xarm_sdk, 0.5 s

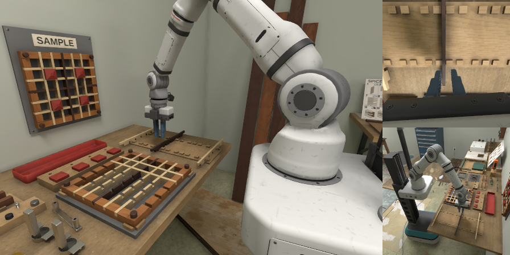R 548 -220 69, 0 0 -100, -100 5 0, 19. Base. Camera 163 481 361, 31 -90 -31, -94 -33 1
arm.set_servo_cartesian([547.9, -219.9, 69.0, -179.9, 0.1, -93.1])
arm.set_gripper_position(145)
base.move(0.0, 0.0, 0.0)

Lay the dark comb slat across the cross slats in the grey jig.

arm.set_servo_cartesian([551.9, -234.6, 59.0, -179.8, -0.1, -98.5])
